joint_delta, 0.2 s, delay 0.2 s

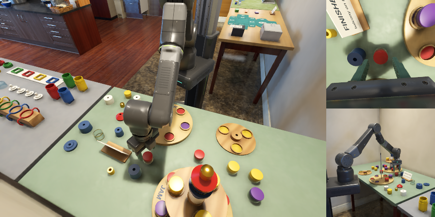R joints -29 61 66 0 53 -61, 627 239 73, 0 0 -100, -100 0 0, 56. Torso joints 458. Base. Camera 800 498 626, -51 -48 -72, -66 75 -3

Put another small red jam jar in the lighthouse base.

R500520498500482500500
